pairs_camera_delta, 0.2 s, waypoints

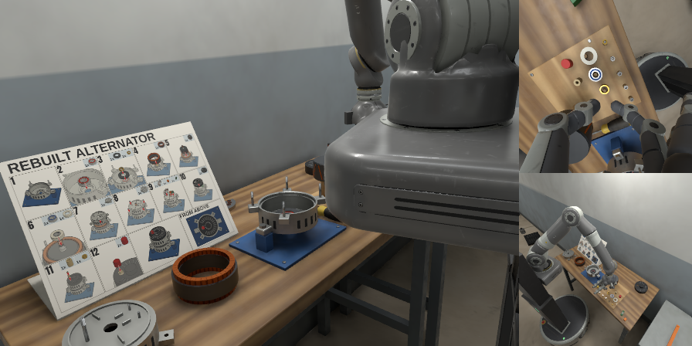R 285 -17 1036, 7 95 31, 28 28 -92, 17, tips 0 -21 176, 30 125 157, 0 20 178, -30 125 157. Base. Camera 433, -7 -95 -31

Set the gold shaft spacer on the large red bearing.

position x=+2 y=+26 z=+8 rotation rx=+0.4 ry=-0.1 rz=-0.1 grip=+1 thumb thumb_x=+0 thumb_y=+0 thumb_z=+0 index index_x=+0 index_y=-1 index_z=+1 middle middle_x=+0 middle_y=+0 middle_z=+0 ring ring_x=+0 ring_y=+0 ring_z=+0
